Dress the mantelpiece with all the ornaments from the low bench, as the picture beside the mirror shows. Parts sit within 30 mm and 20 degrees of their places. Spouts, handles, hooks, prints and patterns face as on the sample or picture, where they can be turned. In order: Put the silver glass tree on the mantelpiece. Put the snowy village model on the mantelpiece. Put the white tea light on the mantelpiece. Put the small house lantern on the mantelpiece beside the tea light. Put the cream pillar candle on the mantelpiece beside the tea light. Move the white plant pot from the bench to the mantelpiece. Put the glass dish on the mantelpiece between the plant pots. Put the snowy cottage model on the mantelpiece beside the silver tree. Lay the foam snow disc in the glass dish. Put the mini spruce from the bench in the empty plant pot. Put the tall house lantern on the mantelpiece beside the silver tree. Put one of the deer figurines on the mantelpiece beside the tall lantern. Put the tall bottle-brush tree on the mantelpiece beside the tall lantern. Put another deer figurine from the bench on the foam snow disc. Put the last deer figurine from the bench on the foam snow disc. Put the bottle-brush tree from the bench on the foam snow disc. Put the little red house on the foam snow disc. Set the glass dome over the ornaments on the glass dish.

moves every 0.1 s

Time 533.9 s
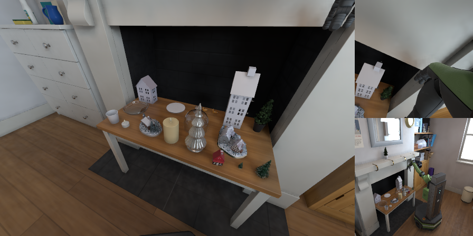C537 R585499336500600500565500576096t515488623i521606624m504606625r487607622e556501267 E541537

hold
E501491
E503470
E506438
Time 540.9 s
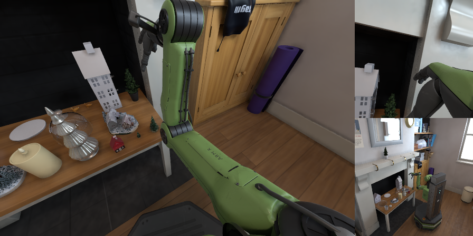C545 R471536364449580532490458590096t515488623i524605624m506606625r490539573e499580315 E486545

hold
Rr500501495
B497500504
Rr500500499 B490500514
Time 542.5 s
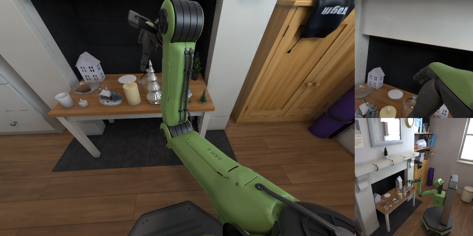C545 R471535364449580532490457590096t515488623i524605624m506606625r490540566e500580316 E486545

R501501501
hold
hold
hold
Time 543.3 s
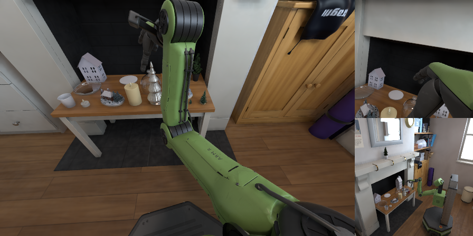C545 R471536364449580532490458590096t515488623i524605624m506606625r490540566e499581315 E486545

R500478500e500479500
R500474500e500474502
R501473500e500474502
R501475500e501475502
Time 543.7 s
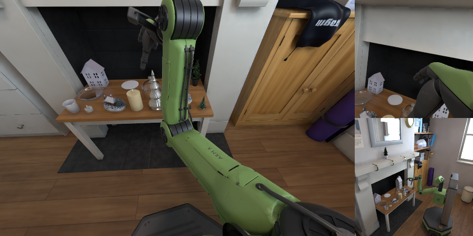C545 R471534364449580532490458590096t515488623i524605624m506606625r490540566e499580316 E486545

R500477500e500477501
R500479500e500479500
R500479500e500479500
R500477500e500478500
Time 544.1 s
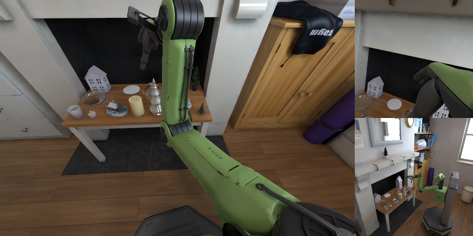C545 R471534364449580532490458590096t515488623i524605624m506606625r490540566e499580316 E486545

R500477500e500477500
R500478500e500478500
R500481500e500481499
R500486500e500485498
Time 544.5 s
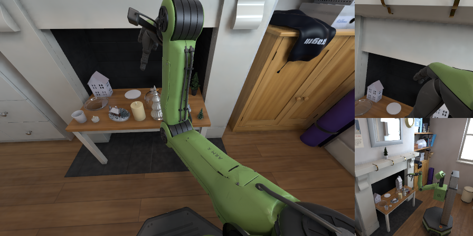C545 R471535364449580532490458590096t515488623i524605624m506606625r490540566e499580316 E486545

R500493500
hold
hold
R500498500
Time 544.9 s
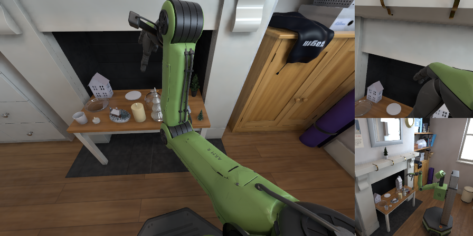C545 R471536364449580532490458590096t515488623i524605624m506606625r490540566e499580315 E486545

hold
Rt500501500i500499500m500499500
R501506505498501500500t500509501i500488501m500491500
R503515511495503501500t500512501i500485501m500488500
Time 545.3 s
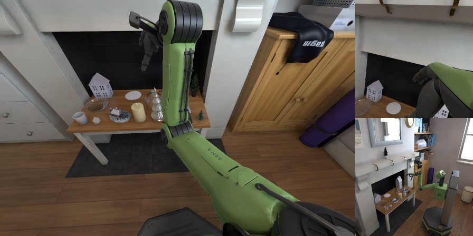C545 R471537366449580531491460591091t515493624i524597625m506601625r490540566e500580316 E486545

R504526518492505502500t500514501i500487500m500488500
R506534523490507503500t500511500i500489500m500488500
R507538526489508503500t500512500i500490500m500488500
R507541527488508503500t500506500i500495500m500489500
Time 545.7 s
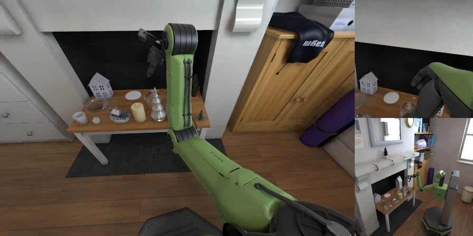C545 R474553376448582523502474597060t515509624i524582625m506585625r490540566e505587315 E486545

R507542527488509503500t500505500i500496500m500495500
R507542527489509503500t500504500
R507541526489508502500t501516499i499491500m500494499r500500498
R505541523490508502500t500504500i500497500m500497500r500500499
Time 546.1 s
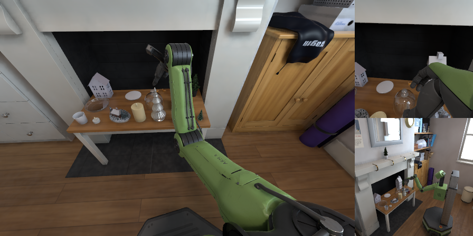C545 R476571387448584515516492598044t516519624i523576625m506579625r490540565e510593314 E486545

R503537519492507502500t500498500i500502500m501500500r500500501
R502531514494505501500m500502500r500500501
R501519508
R501507503499501500500
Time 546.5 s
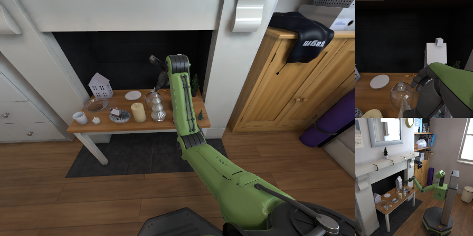C545 R477583392447584512522500598051t515514624i524580625m506580625r490540566e513596313 E486545

hold
hold
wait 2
R496510501501499500500
R493520502
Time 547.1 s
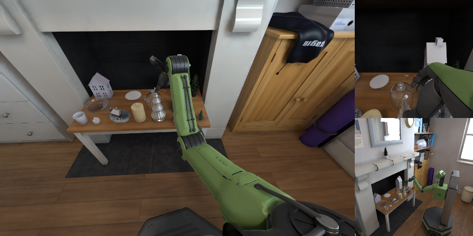C545 R476584392447584512521499598051t515514624i524580625m506580625r490540566e513597313 E486545

R491525502500498500500
R491524502
R493520501500499500500
R496515501500499500500
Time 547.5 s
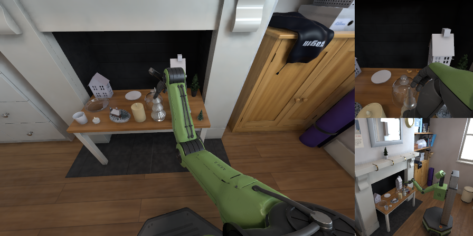C545 R473595393447584510519500598051t515514624i524580625m506580625r490540566e512602309 E486545

R497510501
R497508501
R498505500
hold
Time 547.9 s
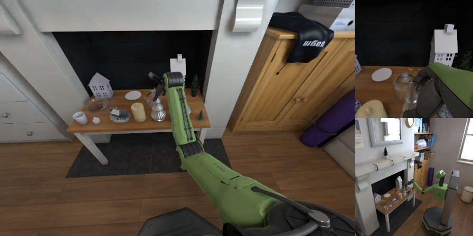C545 R472598393446584510518500598051t515514624i524580625m506580625r490540566e512603308 E486545

hold
Rt500505500i500496500m500496500
Rt500506500i500495500
Ri500495500m500496500
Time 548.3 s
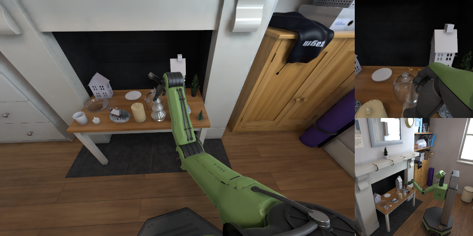C545 R472598393446584510518500598043t515518624i524576626m506576625r490540566e512604308 E486545

Rt500504500i500495500m500496500
Rt500504500i500495500m500496500
Rt500504500i500495500m500496500
Rt500504500i500495500m500496500
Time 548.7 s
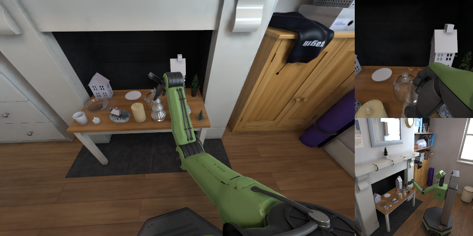C545 R472598393446584510518500598033t515522624i524570626m506572625r490540566e512604308 E486545

Rt500504500i500495500m500496500
Rt500504500i500495500m500496500
Rt500504500i500494500m500496500
Rt500499500i500494500m500496501
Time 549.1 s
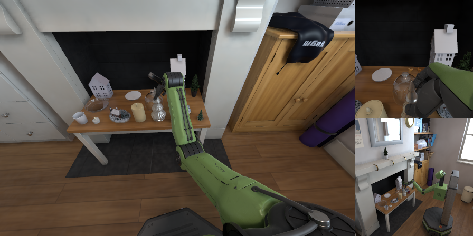C545 R472598393446584510518500598024t516526625i524563626m506566625r490540566e512604308 E486545

Ri500494500m500496501
Ri500494500m500495500
Ri500494500m500494500
Ri500499500m500494500
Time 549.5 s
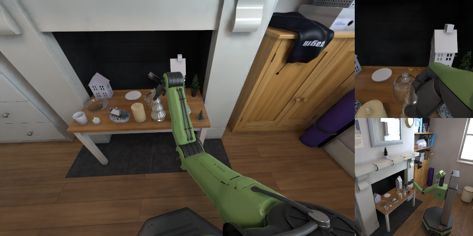C545 R472598393446584510518500598022t515522625i524558626m506561626r490540566e512603308 E486545

Rt500504499i499497499m500499499
Rt500514498i499494498m500497498r500500499
Rt501522495i498490497m500493496r500500497
Rt502525493i498487495m500489495
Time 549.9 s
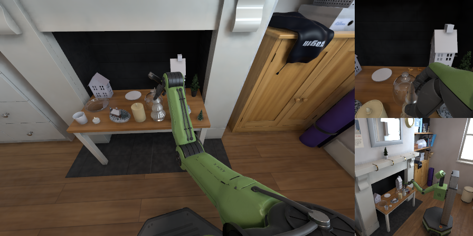C545 R472598393446584510518500598019t516525625i524558626m506562626r490540564e512603308 E486545

Rr500500497
Rt501525492i497485494m499487494r500500497
Ri496486495
Rr500500497
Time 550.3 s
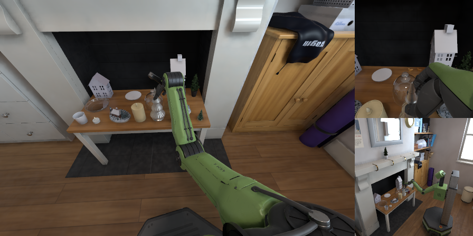C545 R472598393446584510518500598019t516526625i524557626m507561626r490540561e512603308 E486545

R500500500
R500495500t502525492r500501497
R500489500
R500482500
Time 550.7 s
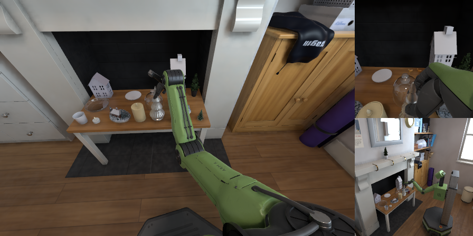C545 R472595393447584510518500598018t515526625i523557626m506561625r490541557e512602309 E486545

R500477498r500501499
R505472490503500501500
R510469479506500502500
R515467469508500502500r500501499
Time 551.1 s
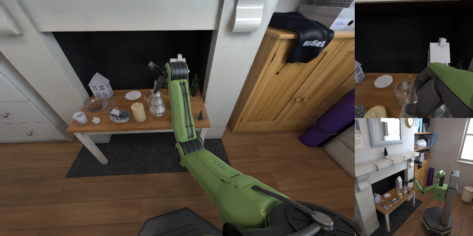C545 R475583387445582515518494598018t515526625i523557626m506561625r490542557e511601310 E486545

R517466464509500502500
R517466462510500503500
R517467460510500503500
R517468460511500502500
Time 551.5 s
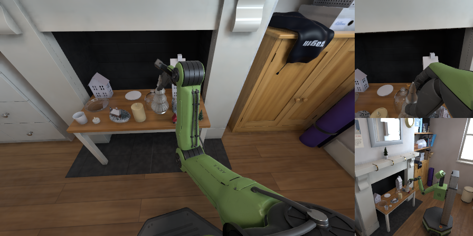C545 R483568371442576528519480596018t515526625i523558626m506560625r490543556e512605307 E486545

R516469461511500502500
R513474467509500502500
R510480475507500502500
R505489486504500501500
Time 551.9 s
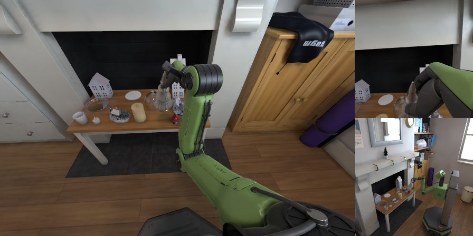C545 R489558359440570538520468593018t515526625i523558626m506560625r490543556e512605307 E486545

hold
hold
hold
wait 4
R499499499
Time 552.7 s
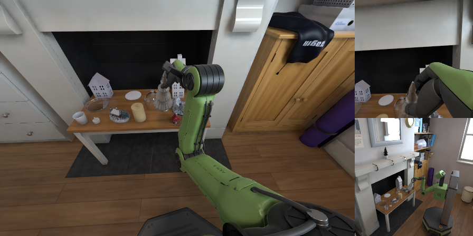C545 R488558358440570537520468593018t515526625i523558626m506560625r490543556e511605307 E486545

Rm499489496
hold
R500499500
R500498500
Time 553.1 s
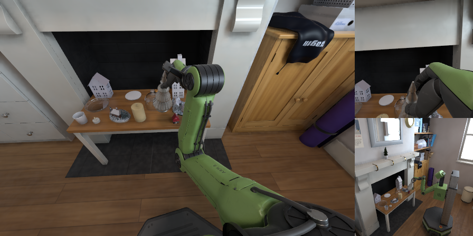C545 R488558358440570537520468593018t515526625i523558626m506560625r490543556e511605307 E486545

R500496500e500497499
R500493500e500495499
R500490499e500491499
R500487499e500488499
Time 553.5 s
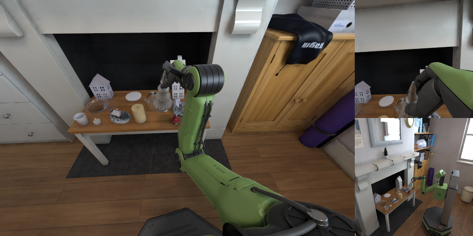C545 R488558358440570537520468593018t515526625i523558626m506560625r490543556e511605307 E486545

R500484500e500485499
R500481500e500482499
R500478500e500479500
R500475499e499476501
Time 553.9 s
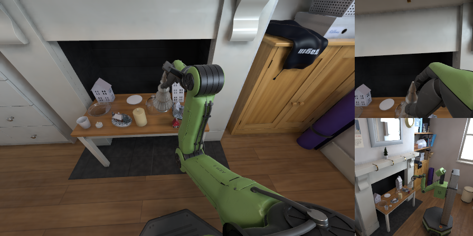C545 R488558358440570537520468593018t515526625i523558626m506560625r490543556e511605307 E486545

R500473499e499475503
R500473500e499475503
R500475500e499477502
R500478499e500479500
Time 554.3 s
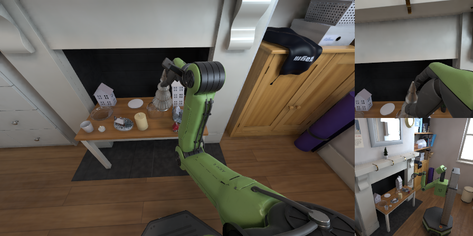C545 R488556358440570537520468593018t515526625i523558626m506560625r490543556e511603308 E486545

R500478499e500479500
R500478500e500479500
R499479500e500480499
R500479499e500480499
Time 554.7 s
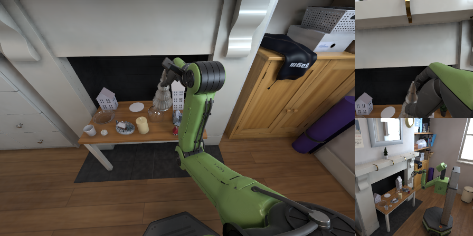C545 R488556358440570537520468593018t515526625i523558626m506560625r490543556e511603308 E486545

R500478499e500479500
R500477500e500478501
R500478500e500479500
R500478500e500479500
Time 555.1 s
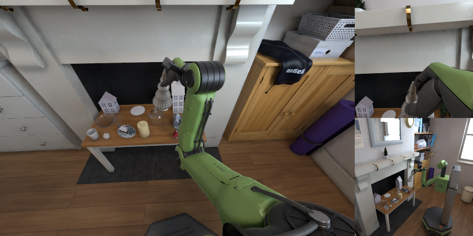C545 R488556358440570537520468593018t515526625i523558626m506560625r490543556e511603308 E486545

R500479499e500480499
R500478499e500479500
R499478499e499479500
R499479500e500480500
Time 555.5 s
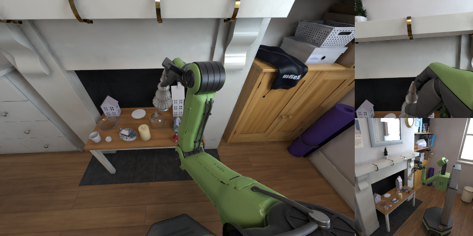C545 R488556358440570537520468593018t515526625i523558626m506560625r490543556e511603308 E486545

R500480500e500481499
R500479500e500480500
R500478499e500480500
R500478499e500479500
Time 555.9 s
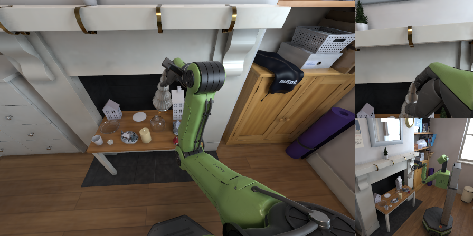C545 R488556358440570537520468593018t515526625i523558626m506560625r490543556e511603308 E486545

R500479499e500480499
R500479500e500480500
R500479500e500480500
R500478500e500480500
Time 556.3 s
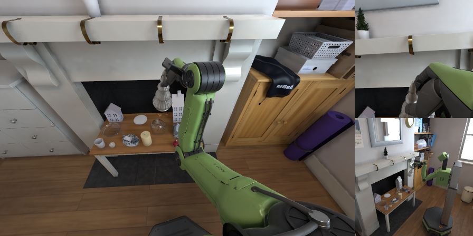C545 R488556358440570537520468593018t515526625i523558626m506560625r490543556e511603308 E486545

R500479499e500480499
R500477499e500479500
R499478500e500479500
R499478500e499479500
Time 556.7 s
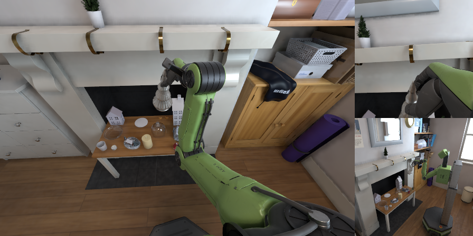C545 R488556358440570537520468593018t515526625i523558626m506560625r490543556e511603308 E486545

R500479499e500480500
R500478499e500480500
R500478500e500480500
R500479500t501525492m500491496e500480499
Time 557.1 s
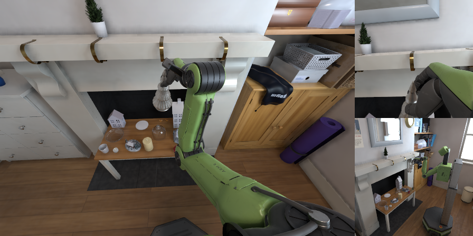C545 R488556358440570537520468593018t515526625i523558626m506560625r490543556e511603308 E486545

R500479499e500480499
R500479499e500480499
R500481499e500482498
R500484500e500485496
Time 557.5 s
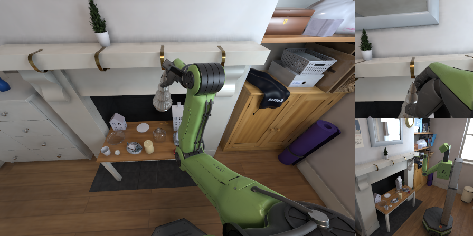C545 R488557358440570537520468593018t515526625i523558626m506560625r490543556e511604307 E486545

R499488500e500488497
R499491500e500492499
R500494499
hold
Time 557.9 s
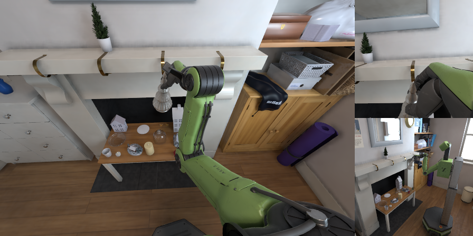C545 R488558358440570537520468593018t515526625i523558626m506560625r490543556e511605306 E486545

R500498500
hold
hold
hold
R500497499
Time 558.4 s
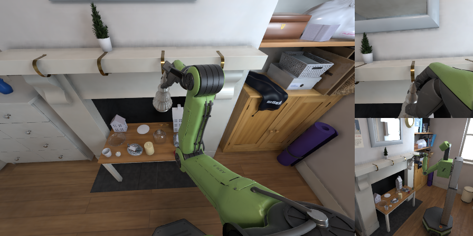C545 R488558358440570537520468593018t515526625i523558626m506560625r490543556e511605307 E486545

R500493499e500494499
R500488499e500489499
R500483499e500484499
R500479499e500480500
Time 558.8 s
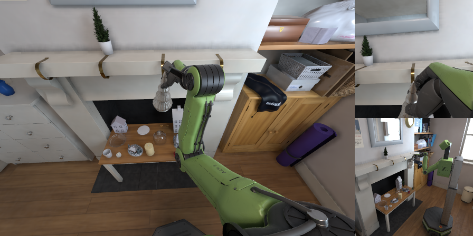C545 R488558358440570537520468593018t515526625i523558626m506560625r490543556e511605307 E486545

R500474500e499475502
R500471500e499473504
R500474500e499476502
R499477499e499478500
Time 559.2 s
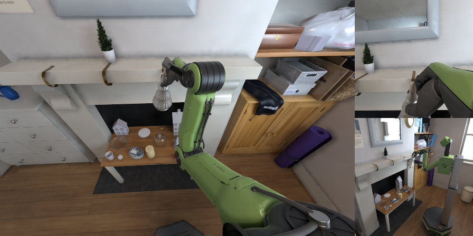C545 R488556358440570537520468593018t515526625i523558626m506560625r490543556e511603308 E486545

R500478499e499479500
R500478499e500479500
R500478500e500479500
R500479500e500480499
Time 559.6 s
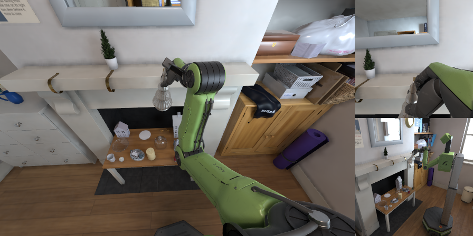C545 R488556358440570537520468593018t515526625i523558626m506560625r490543556e511603308 E486545

R500478499e500479500
R500478499e499479500
R499478499e500479500
R499479500t503525492i498485494e500480499
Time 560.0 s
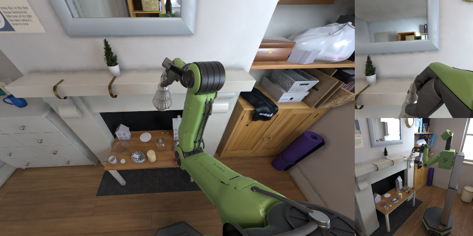C545 R488556358440570537520468593018t515526625i523558626m506560625r490543556e511603308 E486545

R500478500e500479500
R500479499e500480500
R500479499e500481500
R500480499e500481499
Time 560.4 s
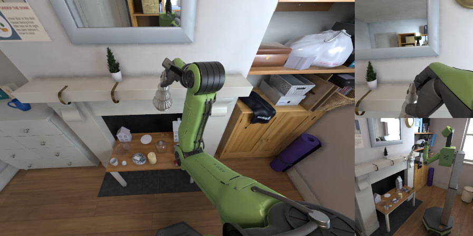C545 R488556358440570537520468593018t515526625i525557626m506560625r490543556e511603308 E486545

R500481500e500482498
R500486500e501487495
R500492499
hold
